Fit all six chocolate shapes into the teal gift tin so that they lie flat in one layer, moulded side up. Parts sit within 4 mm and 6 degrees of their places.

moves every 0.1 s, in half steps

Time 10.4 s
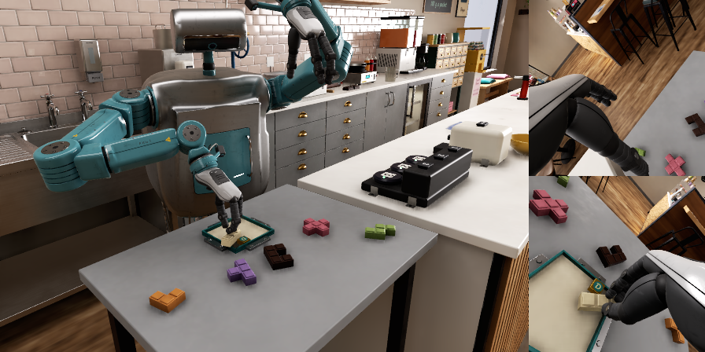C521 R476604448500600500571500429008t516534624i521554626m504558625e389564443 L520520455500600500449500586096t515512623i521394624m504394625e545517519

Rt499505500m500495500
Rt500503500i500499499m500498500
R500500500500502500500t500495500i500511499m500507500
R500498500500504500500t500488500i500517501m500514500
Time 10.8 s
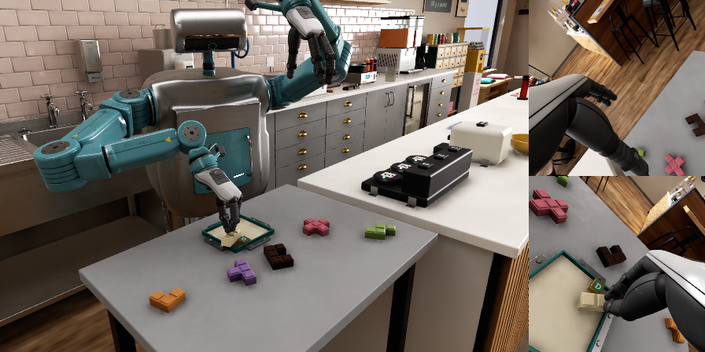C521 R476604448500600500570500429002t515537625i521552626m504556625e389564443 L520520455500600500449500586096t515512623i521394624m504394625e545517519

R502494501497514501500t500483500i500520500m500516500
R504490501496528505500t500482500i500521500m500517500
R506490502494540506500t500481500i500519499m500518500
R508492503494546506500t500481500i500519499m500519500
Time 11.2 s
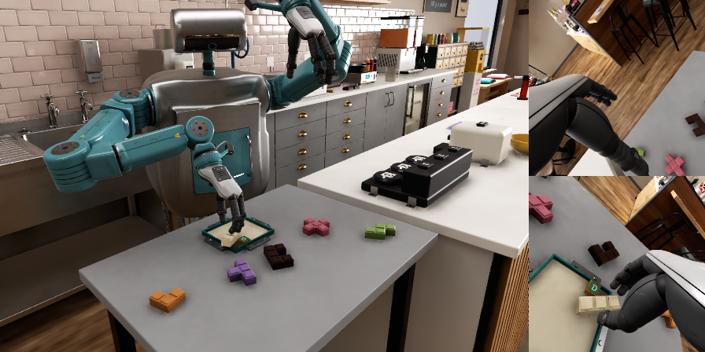C521 R477602449497600498557500417046t515516625i521578626m504577625e396564442 L520520455500600500449500586096t515512623i521394624m504394625e545517519

R507494504492550506500t500481500i500518500m500519500e575490496
R505496504491552508500t500485500i500514500m500515500e579474497
R505498504491550508500e575460498
R507500504490550505500e574440499
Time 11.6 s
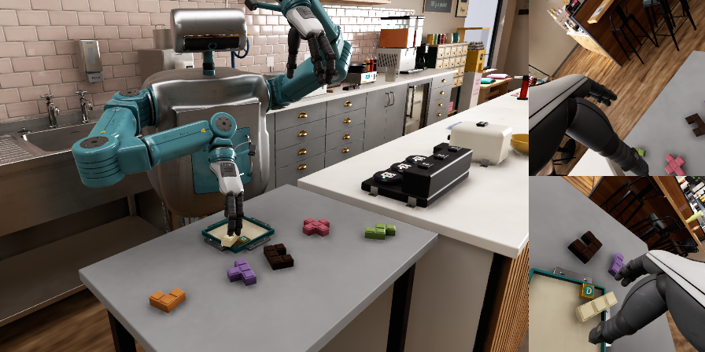C521 R478602449491599494523496403085t515496625i521597626m504597625e412560442 L520520455500600500449500586096t515512623i521394624m504394625e545517519

R508500503488550504500e573418503
R508500503488550504500e577414515
R506500502489548503500e569428521
R504500501489544501500e556448521
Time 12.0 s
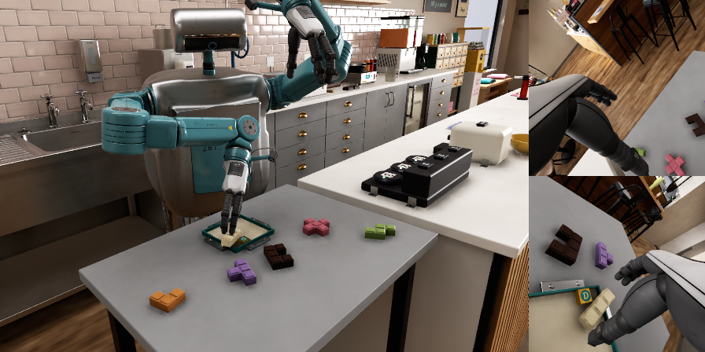C521 R479602450485598490488488401087t515495625i521597626m504598625e427543444 L520520455500600500449500586096t515512623i521394624m504394625e545517519

R504500501493532502500e542464518
R504498501496518501500
hold
R500502500500502500500
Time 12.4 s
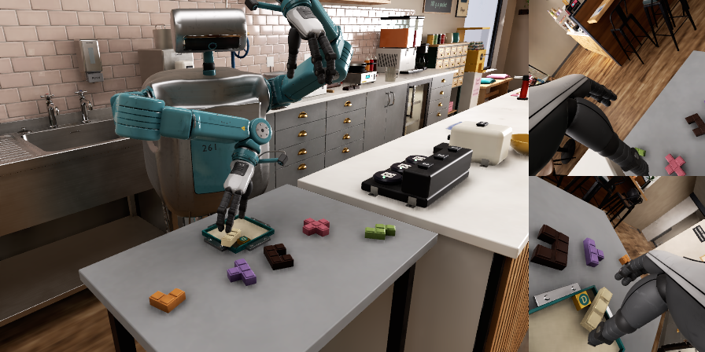C521 R479601450483598488472484405087t515495625i521597626m504598625e433539447 L520520455500600500449500586096t515512623i521394624m504394625e545517519

R500502500
hold
hold
hold
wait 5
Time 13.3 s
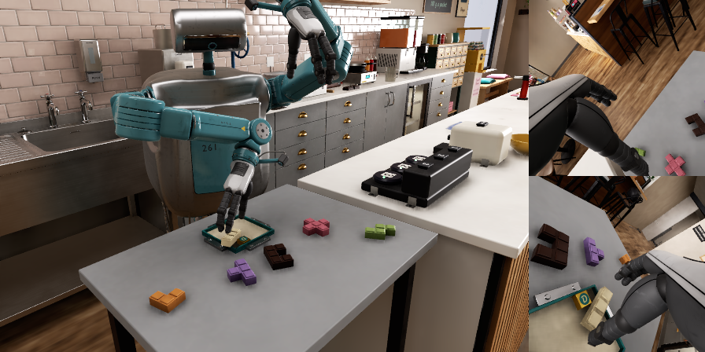C521 R479602450483598488472484405087t515495625i521597626m504598625e433539447 L520520455500600500449500586096t515512623i521394624m504394625e545517519

R498508499499498496500e494492498
R494518498499496491500t500501500i500499500m500498500e489490496
R493524496m500499500e492490497
R495528496t500505501i500497501m500498500e503488503
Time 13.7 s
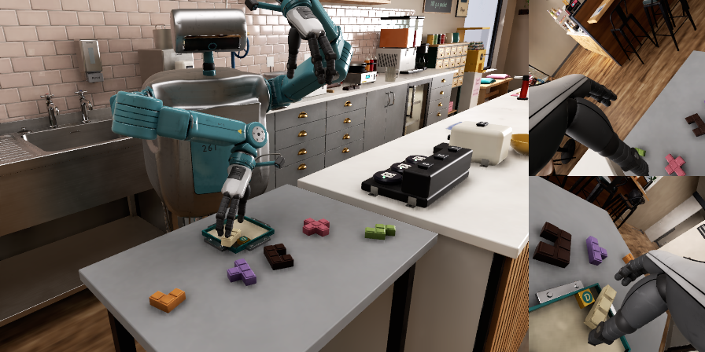C521 R478605449487598488473484405085t515496625i521596626m504597625e432538446 L520520455500600500449500586096t515512623i521394624m504394625e545517519

R497526497501500498500t500503500i500497500m500497500e505490504
R499520497e505492504
R498512499t500501499i500499499e507496504
Ri500501500m500499500
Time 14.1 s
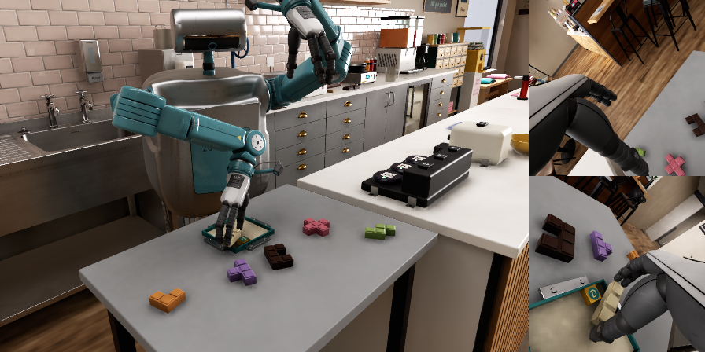C521 R478609449488598488473485405079t515500625i521593626m504594625e433536447 L520520454500600500449500586096t515512623i521394624m504394625e545517519

R500500500t500505500i500498500m500497500
Rt500503500
Rt500504500i500497500m500495500
Rt500503500i500497500m500495500
